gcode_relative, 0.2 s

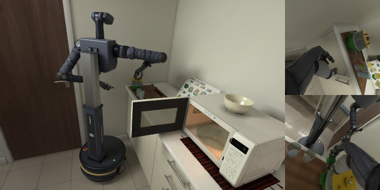R 338 -265 181, 0 0 -100, -65 76 0, 23, tips 15 28 124, 24 65 125, 6 67 125, -10 41 57, -22 40 52. L 240 8 61, -1 -98 -18, -84 -9 53, 10, tips 15 -30 124, 15 -64 125, 6 -44 74, -10 -40 66, -22 -39 59. Base. Camera -1109 -837 701, 86 30 -41, 36 -93 6

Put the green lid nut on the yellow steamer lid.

T1 G91 G1 X28.0 Y15.8 Z13.7 A0.0 B0.0 C0.0 S7.7
T1 M100 (ring) 0.1 0.8 -0.9
